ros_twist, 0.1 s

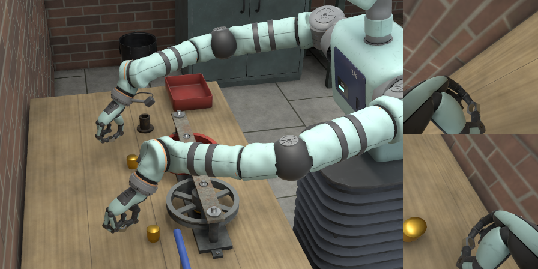R 719 -188 56, 0 0 -100, 92 39 0, 7, tips 14 24 90, 16 51 92, 6 36 55. L 724 196 57, 1 0 -100, -92 -39 -1, 7, tips 15 -24 91, 15 -51 92, 6 -37 54. Base. Camera 767 1246 970, -18 -83 -53, -98 21 0

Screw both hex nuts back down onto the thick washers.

right_twist: {linear: {x: -0.142, y: -0.025, z: 0.211}, angular: {x: -0.01, y: 0.01, z: 1.89}}
right_gripper: {position: 0.000}
right_thumb: {thumb_x: 0.010, thumb_y: 0.003, thumb_z: 0.002}
right_index: {index_x: 0.000, index_y: 0.000, index_z: 0.000}
right_middle: {middle_x: 0.000, middle_y: 0.010, middle_z: -0.015}
left_twist: {linear: {x: -0.149, y: 0.011, z: 0.212}, angular: {x: 0.00, y: -0.02, z: 0.63}}
left_gripper: {position: 0.000}
left_thumb: {thumb_x: 0.000, thumb_y: 0.000, thumb_z: 0.000}
left_index: {index_x: 0.000, index_y: 0.000, index_z: 0.000}
left_middle: {middle_x: 0.000, middle_y: 0.000, middle_z: 0.000}
cmd_vel: {linear: {x: 0.000, y: 0.000}, angular: {z: 0.00}}
